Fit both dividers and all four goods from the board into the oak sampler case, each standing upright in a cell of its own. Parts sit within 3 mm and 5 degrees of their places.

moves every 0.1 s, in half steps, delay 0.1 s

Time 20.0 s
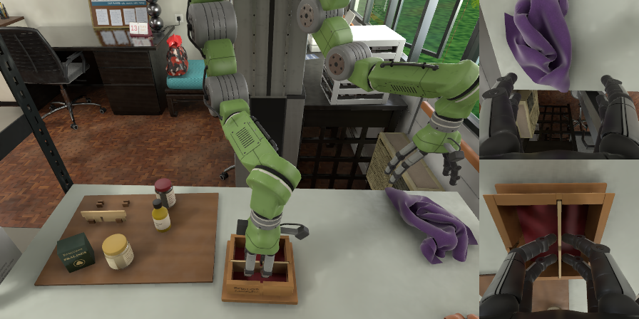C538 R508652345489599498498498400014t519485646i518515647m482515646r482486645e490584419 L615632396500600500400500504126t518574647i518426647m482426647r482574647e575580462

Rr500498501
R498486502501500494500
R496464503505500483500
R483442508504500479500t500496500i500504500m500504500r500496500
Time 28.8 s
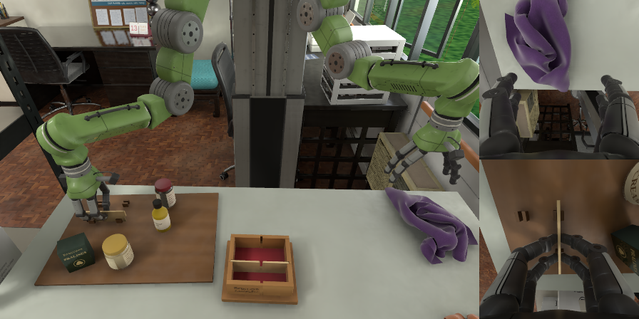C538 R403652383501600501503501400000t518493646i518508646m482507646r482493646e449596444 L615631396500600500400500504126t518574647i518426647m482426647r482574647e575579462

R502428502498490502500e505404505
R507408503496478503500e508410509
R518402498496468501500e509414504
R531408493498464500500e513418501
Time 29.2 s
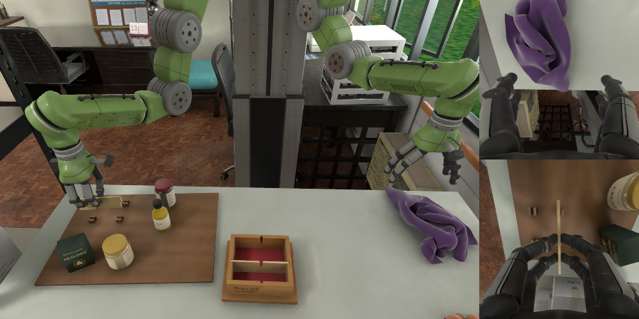C538 R404635383500600500517500401000t518493646i518508646m482507646r482493646e449595442 L615631396500600500400500504126t518574647i518426647m482426647r482574647e575579462

R548424486500462500500e520422500
R565444478502462500500e529426502
R587464476507462496500e537426501
R601474475513464493500e536424497
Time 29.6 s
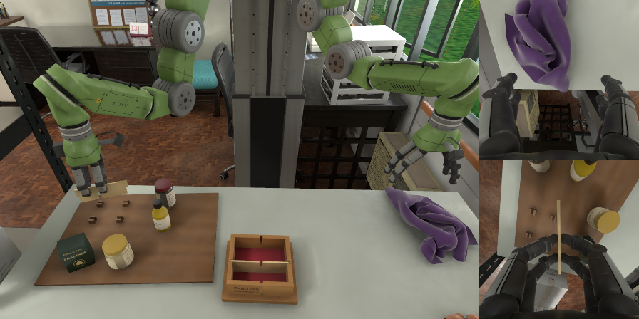C538 R418625376495600493546496411000t518493646i518508646m482507646r482493646e454596441 L615631396500600500400500504126t518574647i518426647m482426647r482574647e575579462

R607484476516466490500e536420495
R609488475518468490500e535418491
R608492478519468492500e532418489
R608494478519468494500e532416487
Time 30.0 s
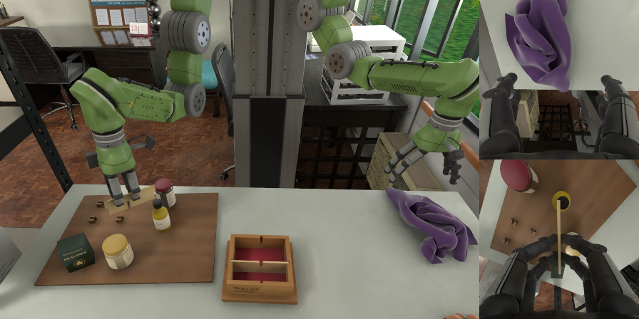C538 R438626369497600493563496422000t518493646i518508646m482507646r482493646e461597439 L615631396500600500400500504126t518574647i518426647m482426647r482574647e575579462

R605494476517468494500e532414487
R605494474515468495500e532412485
R605496474513468495500e532410487
R603500475510468498500e534406489
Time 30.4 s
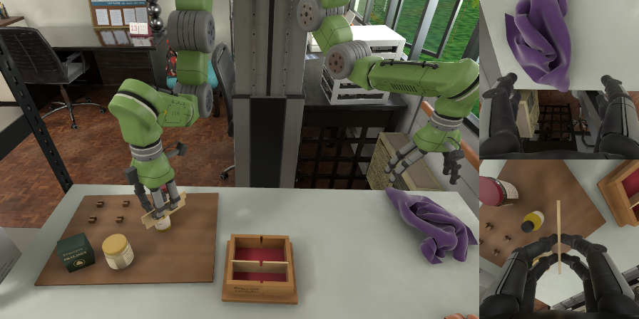C538 R462627361499600498581499441000t518493646i518508646m482507646r482493646e468595434 L615631396500600500400500504126t518574647i518426647m482426647r482574647e575579462

R603500473508468498500e535404491
R602504471504468499500e535400493
R602506469500470498500e536396495
R602510469498470498500e536390497
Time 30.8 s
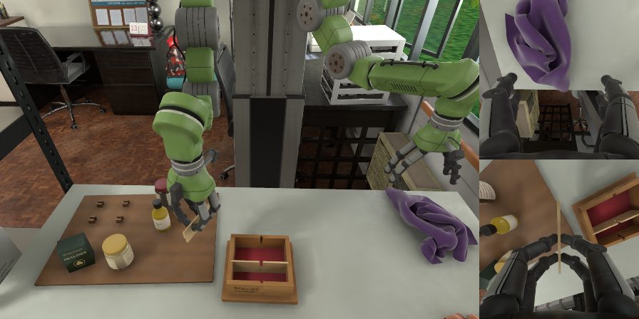C538 R481629355499600502591502458000t518493646i518508646m482507646r482493646e476591426 L615631396500600500400500504126t518574647i518426647m482426647r482574647e575579462

R601510467496472499500e537382492
R599512467495474497500e539372490
R594520470493472497500e536362488
R586530474493468497500e536366488
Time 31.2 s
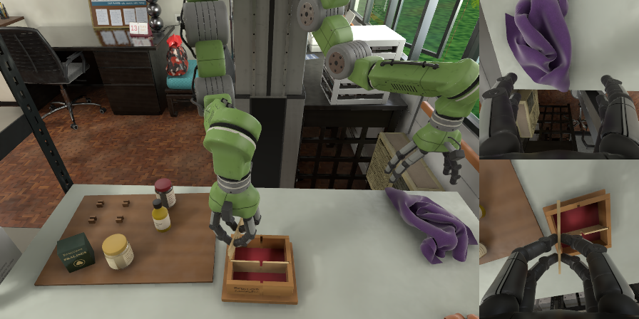C538 R502632347499600503597502478000t518493646i518508646m482507646r482493646e485583418 L615631396500600500400500504126t518574647i518426647m482426647r482574647e575579462

R562538483491470498500e526384497
R531540493491474496500e511406506
R509528502491484496500e499420515
R497510507e493424518
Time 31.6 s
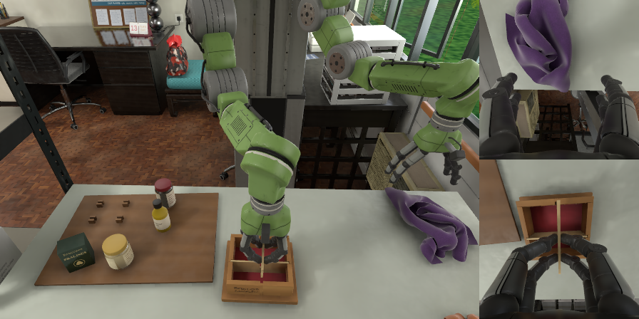C538 R512639343499600504600502495000t518493646i518508646m482507646r482493646e490579415 L615631396500600500400500504126t518574647i518426647m482426647r482574647e575579462

R495504507e493424518
R495502507e495422515
Re495422513
Re495420513
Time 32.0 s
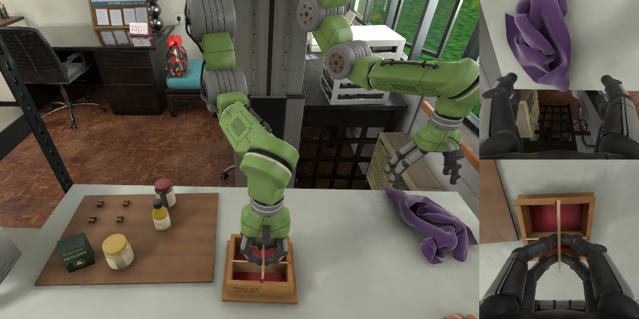C538 R512640343499600503600501496000t518493646i518508646m482507646r482493646e490579415 L615631396500600500400500504126t518574647i518426647m482426647r482574647e575579462

Re495420513
hold
hold
R497502505498498498500
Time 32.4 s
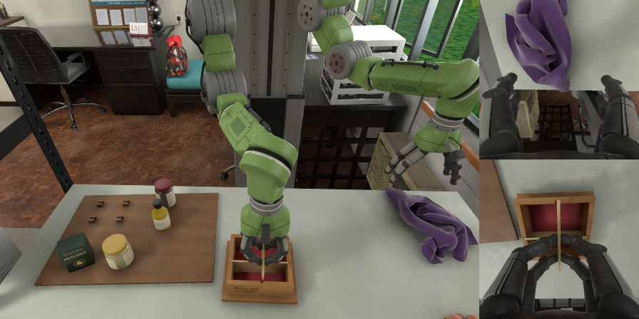C538 R511640344500600500600500496000t518493646i518508646m482507646r482493646e489582418 L615631396500600500400500504126t518574647i518426647m482426647r482574647e575579462

R498502500
R498502500500498500500
hold
hold
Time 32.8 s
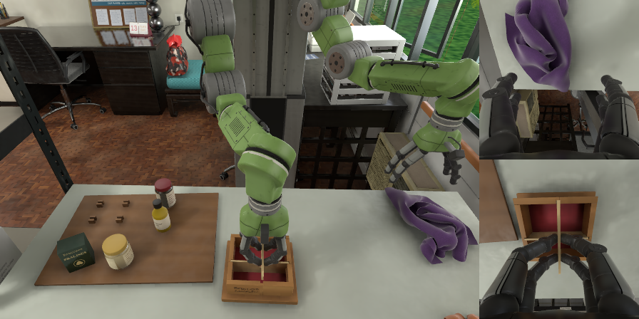C538 R511640343500600500600500497000t518493646i518508646m482507646r482493646e489581417 L615631396500600500400500504126t518574647i518426647m482426647r482574647e575579462

hold
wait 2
R496498503
R496498503
hold
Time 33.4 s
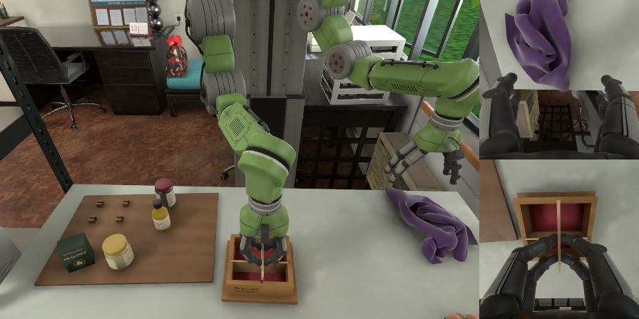C538 R511640343500600500600500497000t518493646i518508646m482507646r482493646e489581417 L615631396500600500400500504126t518574647i518426647m482426647r482574647e575579462

hold
R496498503
hold
R495502503
R496506503
R496510503
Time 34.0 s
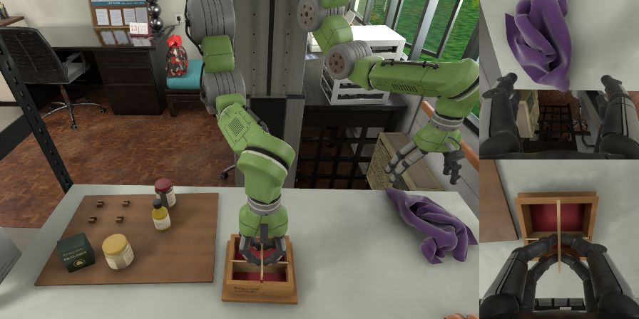C538 R511641343500600500600500497000t518493646i518508646m482507646r482493646e489582418 L615631396500600500400500504126t518574647i518426647m482426647r482574647e575579462

R498510502
R498510502t501512494i499481490m499481490r499519490
R498510502
R499510504
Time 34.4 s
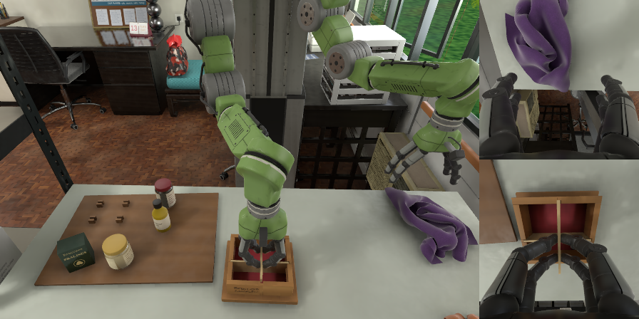C538 R511643343500600500600500497000t519493646i518508646m482507646r482493646e489582418 L615631396500600500400500504126t518574647i518426647m482426647r482574647e575579462

R499510504
R498510502
R496510503
R498510502
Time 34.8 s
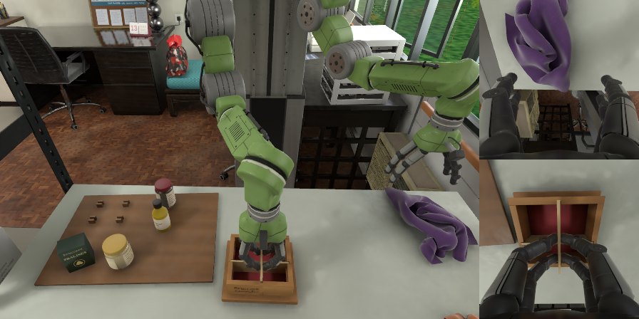C538 R511646344500600500600500497000t519493646i518508646m482507646r482493646e489582418 L615631396500600500400500504126t518574647i518426647m482426647r482574647e575579462

R498510502
R498510502
R496510503
R496510503
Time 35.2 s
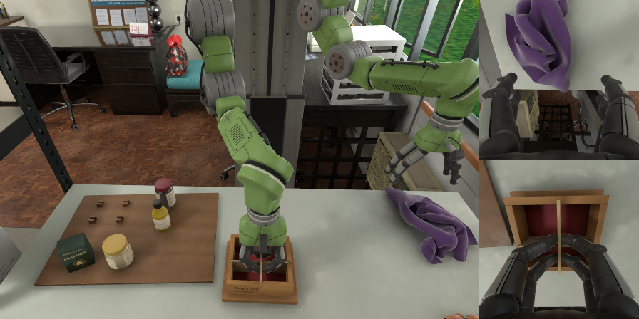C538 R511648344500600500600500497000t519493646i518508646m482507646r482493646e489582418 L615631396500600500400500504126t518574647i518426647m482426647r482574647e575579462

R498510502
R498512502
R498510502
R496508503
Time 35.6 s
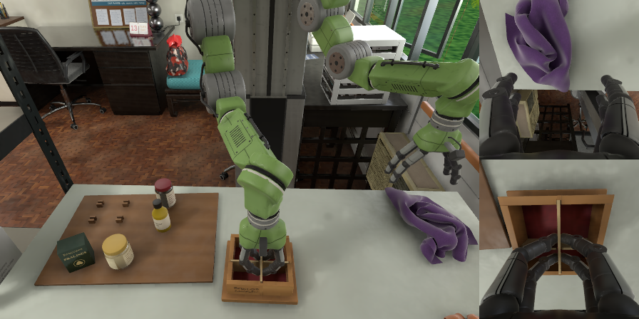C538 R511651344500600500600500497000t519493646i518508646m482507646r482493646e489582417 L615631396500600500400500504126t518574647i518426647m482426647r482574647e575579462

hold
R496504503
hold
hold
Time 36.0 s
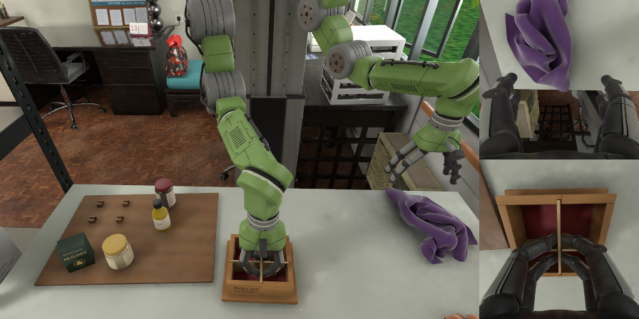C538 R511651343500600500600500497000t519493646i518508646m482507646r482493646e489581417 L615631396500600500400500504126t518574647i518426647m482426647r482574647e575579462

R498500500
hold
hold
hold
